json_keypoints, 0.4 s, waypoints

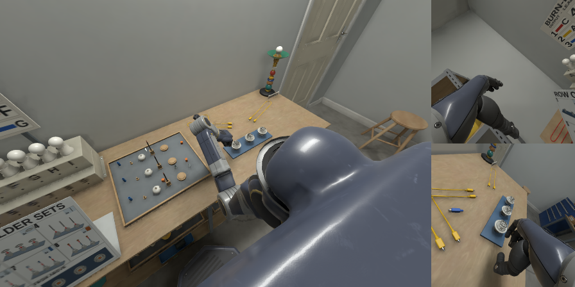R 439 -432 104, 0 -2 -100, -21 -98 2, 22, tips 16 22 107, 16 75 108, 6 43 75, -10 40 67, -21 39 60. L 398 458 392, 34 71 -62, -45 -46 -77, 96, tips 15 12 123, 21 -106 124, 4 -106 125, -13 -107 122, -28 -104 102. Base. Head -43 49. Camera 89 -53 717, 47 -45 -76, -69 -73 0
{"right": {"points": [438.8, -428.9, 223.9, 443.0, -411.0, 103.5, 434.2, -452.0, 104.4], "thumb": [16.5, 22.4, 106.6], "index": [16.2, 75.3, 107.7], "middle": [5.9, 43.4, 74.7], "ring": [-10.0, 40.2, 66.6], "little": [-20.9, 39.1, 59.8]}, "left": {"points": [357.6, 372.9, 466.9, 371.5, 431.4, 347.9, 424.2, 484.4, 436.7], "thumb": [15.0, 12.0, 123.1], "index": [21.1, -105.7, 124.2], "middle": [4.0, -106.2, 125.3], "ring": [-12.5, -106.9, 121.5], "little": [-28.1, -104.4, 102.2]}, "base": [0.0, 0.0, 0.000], "head": [-0.757, 0.858]}

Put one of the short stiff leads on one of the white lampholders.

{"right": {"points": [452.2, -354.0, 230.9, 449.3, -336.9, 110.7, 455.2, -373.5, 111.1], "thumb": [16.9, 24.7, 106.3], "index": [17.0, 66.5, 107.4], "middle": [5.8, 43.4, 74.8], "ring": [-10.9, 40.3, 66.1], "little": [-20.5, 39.2, 59.8]}, "left": {"points": [357.5, 373.1, 466.9, 371.6, 431.4, 347.9, 424.2, 484.4, 436.6]}, "base": [0.0, -0.2, 0.000]}
